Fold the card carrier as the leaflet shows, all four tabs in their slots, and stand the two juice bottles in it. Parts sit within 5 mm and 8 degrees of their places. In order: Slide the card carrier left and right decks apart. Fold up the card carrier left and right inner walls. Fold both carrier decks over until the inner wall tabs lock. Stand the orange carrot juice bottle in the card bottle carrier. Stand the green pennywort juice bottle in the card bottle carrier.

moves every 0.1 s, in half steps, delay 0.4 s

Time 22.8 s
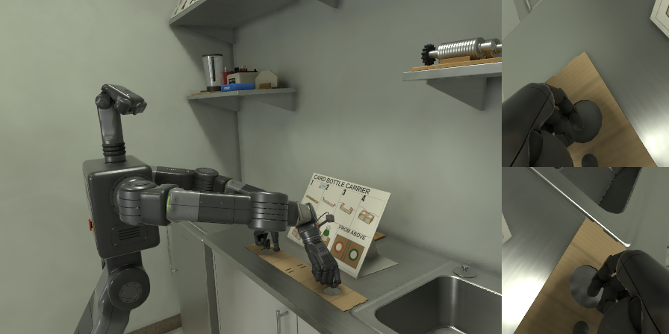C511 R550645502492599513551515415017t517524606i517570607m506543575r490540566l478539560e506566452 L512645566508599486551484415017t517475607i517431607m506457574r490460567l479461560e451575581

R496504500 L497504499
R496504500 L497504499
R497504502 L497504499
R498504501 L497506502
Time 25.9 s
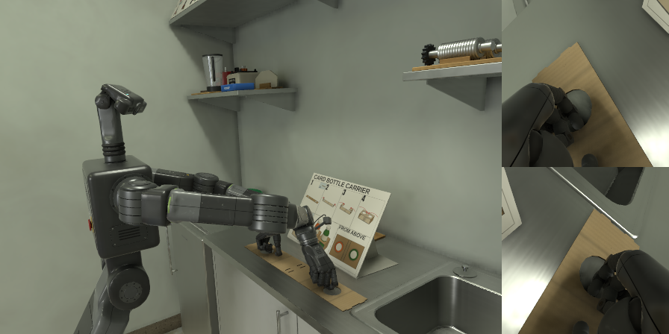C511 R548648506492599514551516416018t517524606i517572608m506543575r490540566l478539560e506568455 L513648564508599487551485415017t517475607i517430607m506457574r490460567l479461560e451579574

R459500566e501502552 L461500563
R457502567i501494499 L461500563
R457502567i500494499 L461500563e471490567
R457502567 L460500563
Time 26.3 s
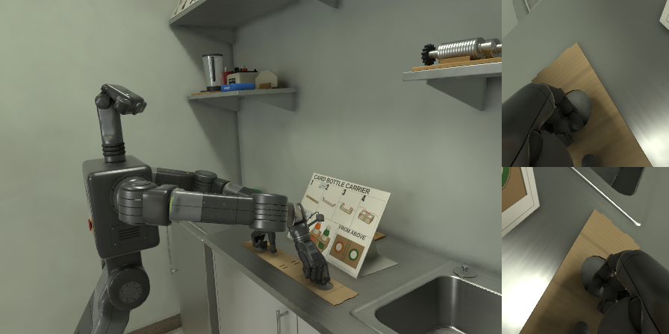C511 R543648515492599513551515415019t517524606i517572608m506543575r490540566l478539560e507569460 L508648572508599487551485415017t517475607i517430607m506457574r490460567l479461560e449579586

R458500569 L459500562
R458500569 L459500562i500502501
R456500570 L460500563500498500500
R455500568i501495498 L461500563
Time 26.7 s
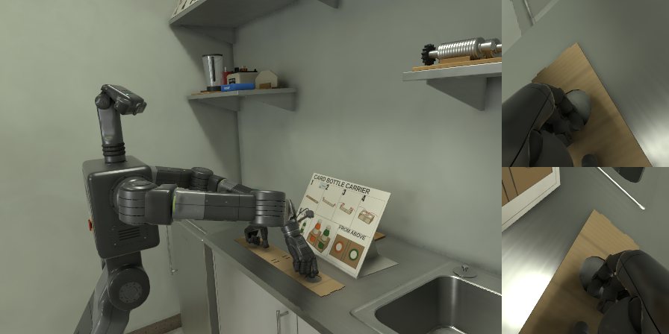C511 R536648526493599513551515415018t517524606i517571608m506543575r490540566l478539560e507570469 L502648584508599487551485415018t517475607i517430608m506457574r490460567l479461560e444578600

R457500567 L461500563i500502500
R459500566i501494498e483508560 L462502560
R467500555e484504554 L469502547
R474500540e487500539 L476500531i500503500
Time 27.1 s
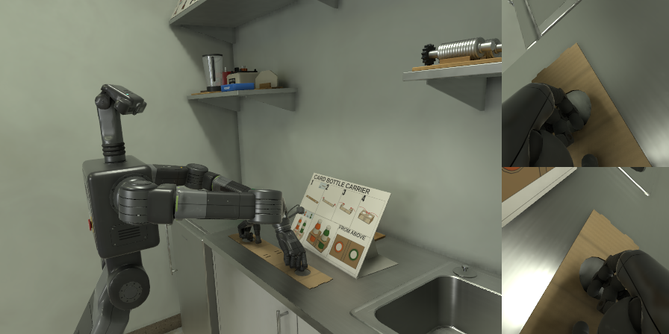C511 R530648538493599513551515415017t517524606i517570608m506543575r490540566l478539560e505572479 L494648596508599488552485416017t517476607i517430608m506457574r490460567l479461560e437576611

R484500520 L487500514
R490500510
Li500503499
hold
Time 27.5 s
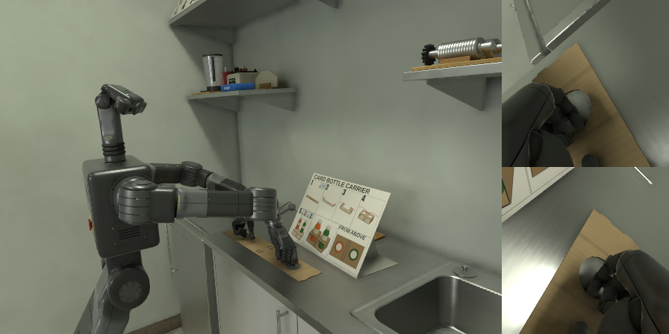C511 R523648548492599513551515415017t517524606i517570608m506543575r490540566l478539560e503573489 L488648606508599488552485416018t517475607i517430608m506457574r490460567l479461560e430575620

hold
R492498507504498503500 L499502494504500503500i500504499
R489496509508498507500 L500502491511500508500
R489490509511500508500 L503498485524502514500i500504499
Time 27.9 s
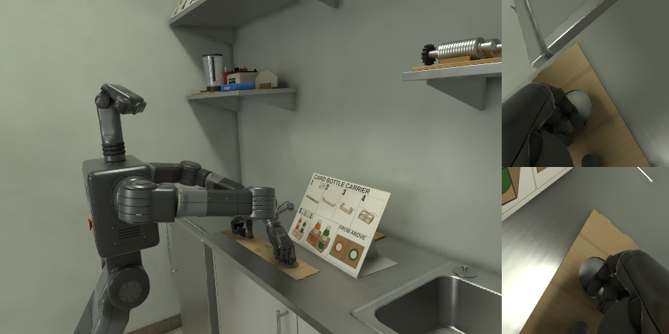C511 R523648550492599513551515415017t517524606i517570608m506543575r490540566l478539560e502573492 L487648608508599488552485416018t517476607i517430608m506457574r490460567l479461560e428574621

R490484508513500507500 L505490481528502517500e554484445
R490480508i501493497 L506484483i501506498e541472459
R491478509503498501500i501492497 L505476488503500501500i501509497e517466489
R488478511494498497500 L502472492486500492500t500497499i501509496m500500499r500500499l500500499e493466516
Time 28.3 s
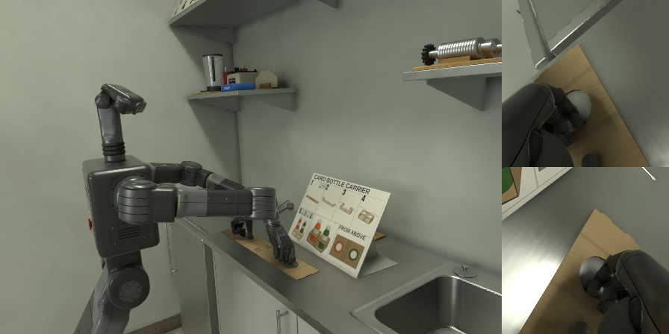C511 R522648551490598516551519416018t517524606i517571608m506543575r490540566l478539560e502573491 L487648608505600492553491415018t517475607i517429608m506457574r490460567l479461560e429574620

R487476514487500493500i501490496 L501470493476500486500t501489496i503515493m500500497r500500497l500500497e475468534
R488474516489500492500 L501468493476500486500t502482493i504522489l501500497
R488474516i502489496 L503470489482502487500t502482492i505524488m500500497r500500497
R488476516 L506472483489502492500t501490497i503519492m500500497r500500497l501499497
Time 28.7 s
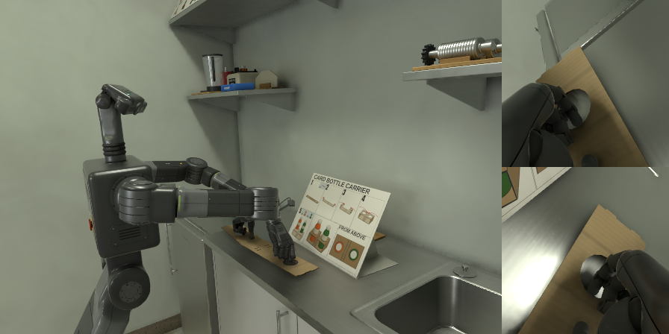C511 R522645551489597520550523417019t517524606i516572609m506543575r490540566l478539560e503572488 L488646607498600502552503415020t517476607i516424610m506457574r490460567l479461560e436570614

R491480509498498501500i501495499 L507478484t499516506i498492505m500500502r500500502l500500502
Ri499505502 Li497486508r500500502l500500502
Ri499507503 Lm500501503r500499503l500501504
L497496499m500500502r500500502
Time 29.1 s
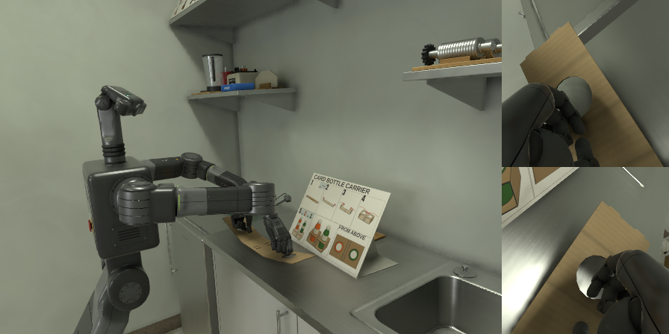C511 R520640553492599514551516416015t517524606i518565606m506543574r490540566l478539560e502570492 L488641605507599488551486415000t518458600i520444600m506456571r490460563l479461557e431565620

Ll500500501
hold
hold
hold
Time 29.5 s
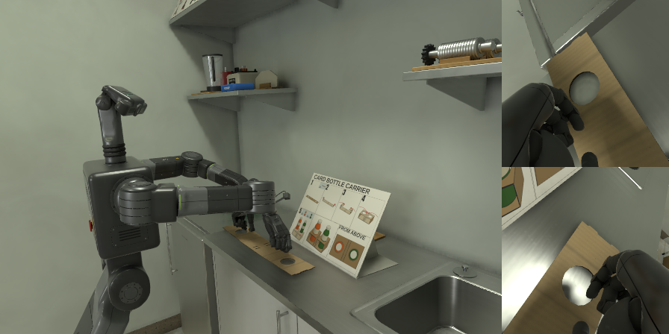C511 R520639554492599513552515416016t517524606i517568607m506543574r490540566l478539560e502569494 L489639604508599488552485416016t517475606i517431608m506457573r490459565l479461559e431564620

R501498497 L498500497
hold
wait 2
R499502498502502499500 L495500512
R502508499503504501500 L491502525497502499500
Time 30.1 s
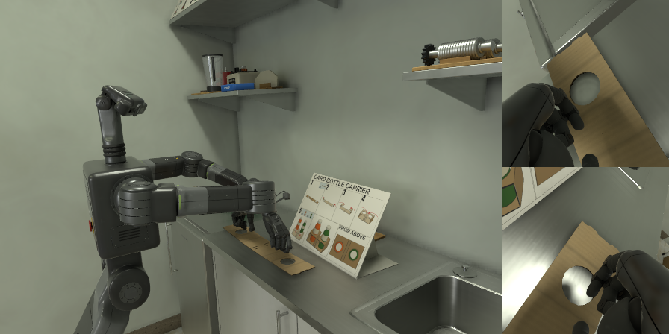C511 R520639554492599513552515416017t517524606i517569608m506543574r490540566l478539560e502569494 L489639604508599488552485416017t517476607i517431608m506457574r490460566l479461560e431564620

R502514499505504502500 L487506542496504497500
R503518501506504503500 L483510548496504497500
R502522499506504503500 L482514551496504497500
R502524499e497510502 L484520545495504498500
R499524498504502503500 L490526531495502496500
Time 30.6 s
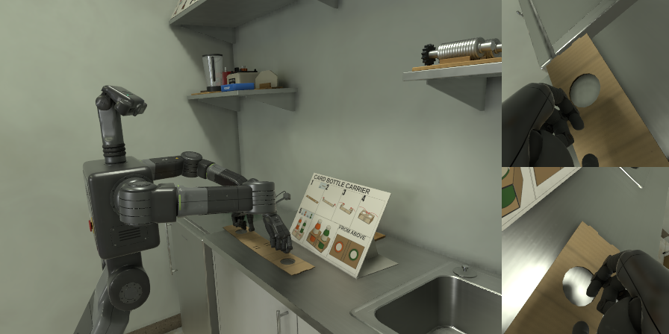C511 R520639554492599513551515415017t517524606i517569608m506543574r490540566l478539560e502569493 L489639605508599488552485416017t517476607i517431608m506457574r490460566l479461560e430564621

R499520498 L494530515496500497500
R497518499 L498530501
R497514502 L502520495
R494508506 L503508489
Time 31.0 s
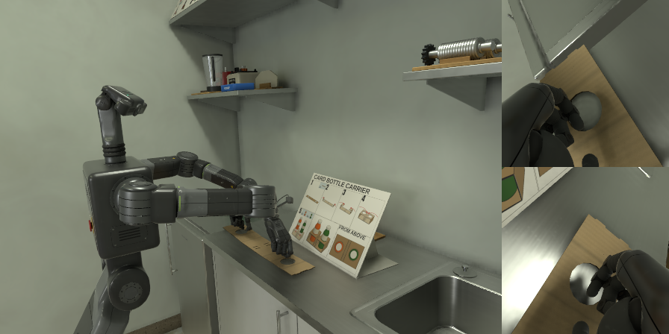C511 R521644554491598517548520415017t517524606i517569608m506543574r490540566l478539560e502572493 L486642615509598484549482415017t517476607i517431608m506457574r490460566l479461560e424565626

R493504508 L503502489
R491500509 L504500486
R493498508 L505498488
R495494507499500498500i499500500 L503494489502502499500
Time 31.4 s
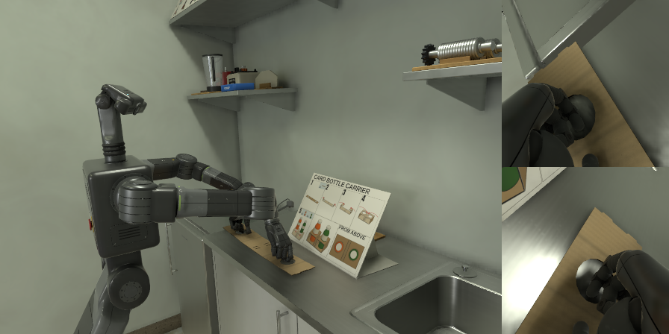C511 R520647554490598518548521415017t517524606i517569608m506543574r490540566l478539560e501573493 L485648617510598482548480415017t517476607i517431608m506457574r490460566l479461560e424568627

R496490505496500497500 L502490492503502501500
R496484505494500497500 L502484492506500503500
R494480506493500495500 L504480491509500504500
R492478507490500494500 L503478489512500505500
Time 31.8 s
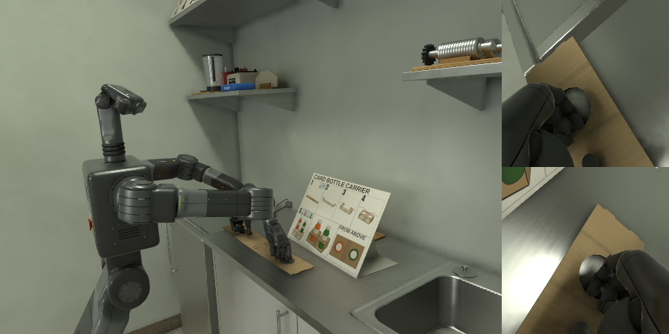C511 R519648556490598518548520415017t517524606i517570608m506543574r490540566l478539560e500574495 L486648615510598482549480415017t517476607i517430607m506457574r490460566l479461560e425568625

R492478507489500492500i500497499 L505478488513500507500i500503499
R499498498500500500500i500496499 L499498498500500500500i500504499
hold
Ri501495499 Li501505499
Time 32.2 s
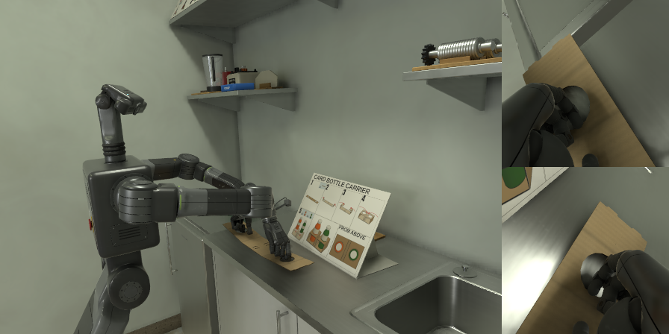C511 R519646557492599515548517414018t517524606i517572608m506543574r490540566l478539560e499573498 L487646614508598485548483414018t517476607i517428608m506457574r490460566l479461560e426567624

Ri501496499 Li501504499
Li501505499
Ri500495499
R496496500 L500494496i500505499
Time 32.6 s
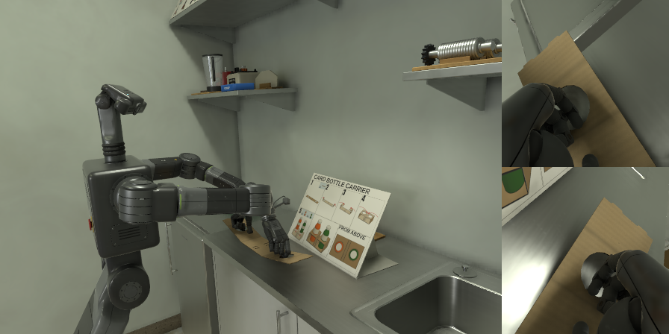C511 R519645557494599512548513413018t517524606i517572608m506543574r490540566l478539560e499573499 L487645614507599488549487414018t517476607i517428608m506457574r490460566l479461560e427567624

R493496504 L500492496
R492492507499498498500 L502490495503500501500
R490488508496498497500i501495498 L502488492505500502500
R491486509494498497500 L503488489505500502500
R491484509491500496500i501494498 Li501505498
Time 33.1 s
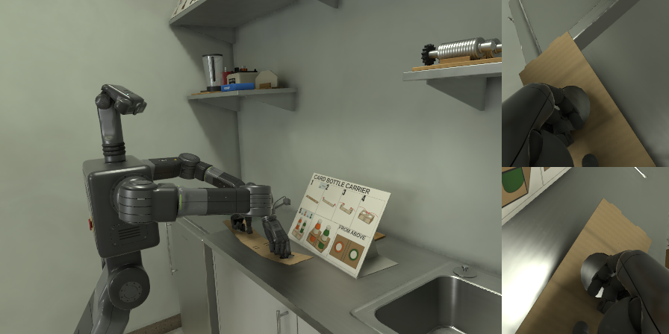C511 R519645557493599513548514413017t517524606i517570608m506543574r490540566l478539560e499573498 L487645614507599487549486414017t517476607i517430608m506457574r490460566l479461560e427566624

R491488509 L502494492
R492492507496500497500 L502496495501502502500
hold
L502498492
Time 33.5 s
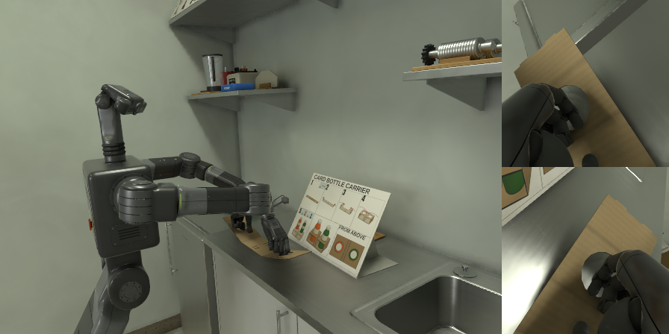C511 R519643558495599510549511413018t517524606i517571608m506543574r490540566l478539560e498572500 L487644614506599490549488414018t517476607i517430608m506457574r490460566l479461560e428566623

Ri501493498
R495498503503498501500 L502498492499500498500
R495496503509498504500 L502492492495500496500
R494494506514498508500 L501486490492502493500
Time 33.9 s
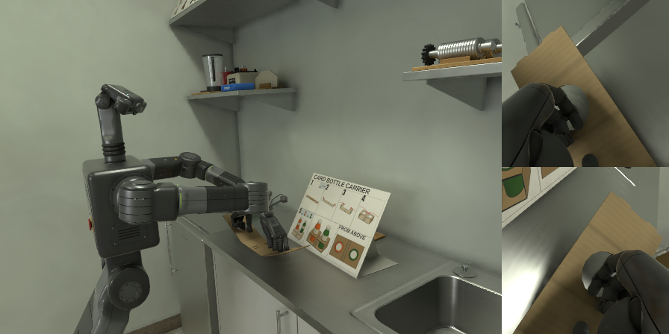C511 R518642558496600507548508413017t517524606i517571608m506543574r490540566l478539560e497572502 L487643614505599491549490413017t517476607i517430607m506457574r490460566l479461560e428565623

R492490507514500508500 L503482489490502494500i501506499
R491486509510500506500 L503484489491502496500
R491486509509500504500 L505486488494500497500
R492486511i501493499 L504486486494500497500i500506499
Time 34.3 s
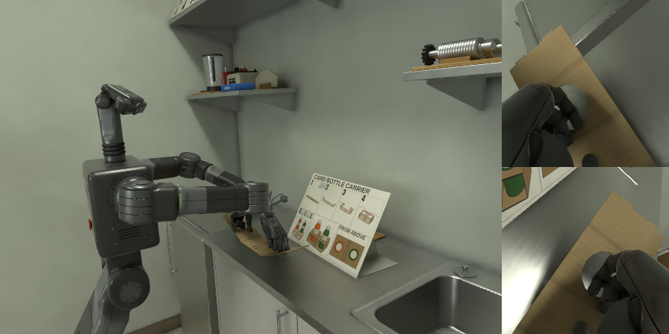C511 R518642558495599510549511413017t517524606i517570608m506543574r490540566l478539560e498572501 L487643614506599489549488414018t517476607i517430607m506457574r490460566l479461560e428565623

R491490509506498503500 L506488485
R491492509 L505490488496502497500i500507499
hold
R494500506501500502500
